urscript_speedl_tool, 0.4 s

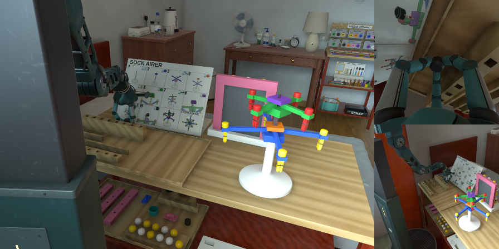R -245 513 1134, -1 99 10, -37 9 -93, 25, tips 0 -20 151, 19 11 152, -18 10 151. Base. Camera 1340, 1 42 91, 100 -3 0

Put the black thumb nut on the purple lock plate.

speedl(in_tool([0.164, -0.003, -0.165, -0.02, 0.02, 0.36]), a=5)
rq_move(238)
set_thumb([0.000, 0.000, 0.000])
set_index([0.000, 0.000, 0.000])
set_middle([0.000, 0.000, 0.000])
set_base([0.000, 0.000, 0.000])
